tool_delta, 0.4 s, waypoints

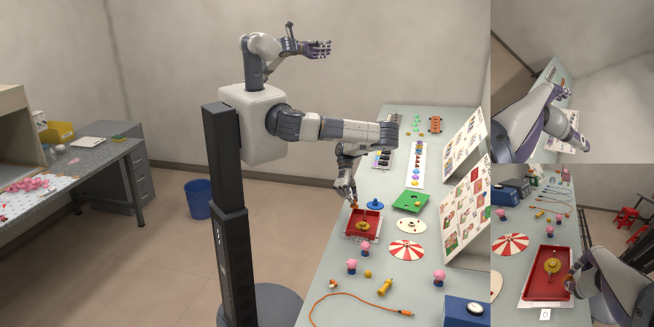R 383 900 1513, 34 89 -29, -67 0 -75, 4, tips 15 33 124, 16 58 126, 7 45 63, -10 43 56, -22 42 51. L 357 329 1958, 99 -3 -14, -14 -36 -92, 96, tips 15 12 123, 21 -106 124, 4 -106 125, -13 -107 122, -28 -104 102. Base. Camera 990, -3 42 91, 100 8 0

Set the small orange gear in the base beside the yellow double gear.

R555567528471500558496t501510497i502489496m500500500r500500500l501499500 L500500500 B500500500
